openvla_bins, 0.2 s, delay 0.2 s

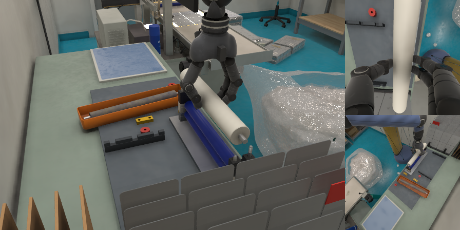R 95 -39 776, 1 84 54, 95 -18 27, 41, tips 0 -32 176, 15 32 178, -15 31 178. Base. Camera 1442, -2 -84 -54

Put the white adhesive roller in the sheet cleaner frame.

127 134 131 128 128 128 44 128 128 128 128 128 128 128 128 128 128 128 128
